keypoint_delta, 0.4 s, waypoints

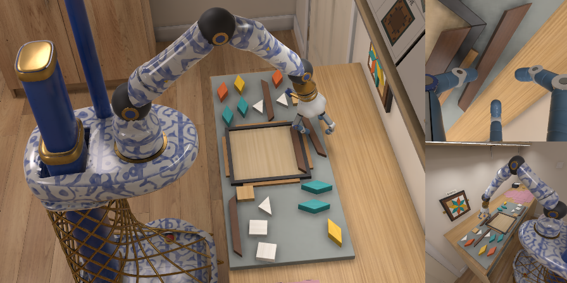R 239 1380 1404, 27 96 6, 94 -27 20, 60, tips 0 -38 140, 33 19 139, -33 19 139. Base. Camera 2230, -5 71 70, 100 7 0

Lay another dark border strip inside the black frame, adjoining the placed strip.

R503506501495501499504498501t500500499i500500500m500499500 B500500500
